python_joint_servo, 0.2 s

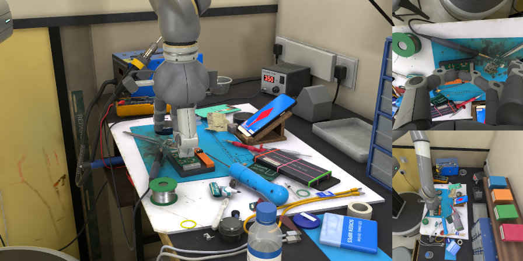R joints -35 60 -54 122 -87 -55 28, 486 -79 38, 0 3 -100, -6 100 3, 0, tips 0 -12 157, 30 114 166, 0 10 160, -30 113 165. Torso joints 678. Base. Camera 402 -833 381, 13 92 -37, 99 -15 -1
arm.servo_j([-0.608, 1.042, -0.935, 2.134, -1.521, -0.964, 0.497])
arm.gripper.move(0.000)
arm.move_thumb(0.000, -0.012, 0.157)
arm.move_index(0.030, 0.114, 0.166)
arm.move_middle(0.000, 0.010, 0.160)
arm.move_ring(-0.030, 0.113, 0.165)
torso.move(0.678)
base.move(0.000, 0.000, 0.000)

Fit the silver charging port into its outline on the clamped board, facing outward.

arm.servo_j([-0.621, 1.050, -0.944, 2.135, -1.522, -0.975, 0.240])
arm.move_middle(0.000, 0.007, 0.158)
